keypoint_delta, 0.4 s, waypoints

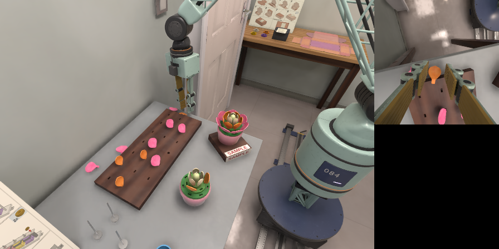R 10 585 753, 9 99 -10, 67 -14 -73, 40. Camera 636, 2 68 73, 100 -3 0

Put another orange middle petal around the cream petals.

R500522500500500500499500499
